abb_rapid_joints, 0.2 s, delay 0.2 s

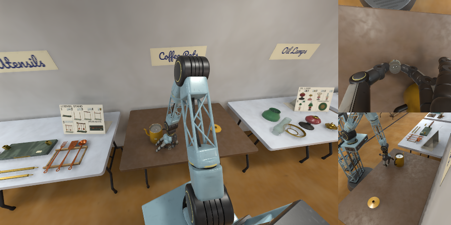R joints 16 40 8 128 -15 13 -70, 547 -68 31, 0 3 -100, 26 97 3, 25, tips 0 -25 175, 30 115 165, 0 24 177, -30 115 164. Torso joints 509. Camera 19 169 911, 70 -31 -64, -40 -92 0
MoveAbsJ [16.1,39.6,8.1,128.2,-15.1,13.0,-70.2], vmax, fine, tool0;
g_MoveTo 25.0;
Set_thumb [0.0,-24.5,175.3];
Set_index [30.3,115.4,164.6];
Set_middle [0.0,23.8,177.3];
Set_ring [-30.3,114.7,164.5];
Set_torso [509.3];

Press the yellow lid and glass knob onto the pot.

MoveAbsJ [23.5,33.7,12.3,127.9,-14.8,19.7,-74.4], vmax, fine, tool0;
g_MoveTo 10.4;
Set_thumb [0.0,-11.2,170.7];
Set_index [30.3,103.8,172.4];
Set_middle [0.0,3.5,169.6];
Set_ring [-30.3,101.7,172.9];
